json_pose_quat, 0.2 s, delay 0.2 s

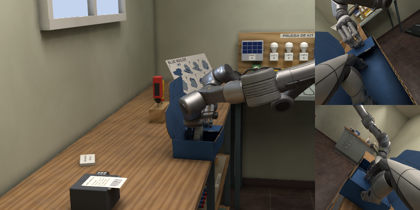R 628 -64 79, 3 33 -94, 5 94 33, 35, tips 15 26 134, 24 78 135, 6 76 135, -11 72 131. L 662 69 17, 1 -2 -100, -10 99 -2, 102, tips 9 7 133, 25 -112 135, 6 -110 135, -11 -113 132. Base. Camera 423 1776 566, 22 -95 -21, -98 -22 -3
{"right": {"position": [0.628, -0.064, 0.079], "rotation": [0.008, 0.025, 0.985, 0.169], "gripper": 0.035, "thumb": [0.015, 0.026, 0.134], "index": [0.024, 0.078, 0.135], "middle": [0.006, 0.076, 0.135], "ring": [-0.011, 0.072, 0.131]}, "left": {"position": [0.662, 0.069, 0.017], "rotation": [0.003, -0.052, 0.999, -0.012], "gripper": 0.102, "thumb": [0.009, 0.007, 0.133], "index": [0.025, -0.112, 0.135], "middle": [0.006, -0.110, 0.135], "ring": [-0.011, -0.113, 0.132]}, "base": [0.000, 0.000, 0.000]}

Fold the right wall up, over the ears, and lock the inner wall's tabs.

{"right": {"position": [0.630, -0.062, 0.066], "rotation": [0.011, 0.033, 0.978, 0.208], "gripper": 0.047, "thumb": [0.013, 0.018, 0.134], "index": [0.024, 0.083, 0.135], "middle": [0.006, 0.085, 0.136], "ring": [-0.011, 0.084, 0.131]}, "left": {"position": [0.661, 0.076, -0.001], "rotation": [-0.006, -0.051, 0.999, 0.004], "gripper": 0.086, "thumb": [0.010, 0.005, 0.133], "middle": [0.005, -0.093, 0.138], "ring": [-0.011, -0.114, 0.132]}, "base": [0.000, 0.000, -0.001]}
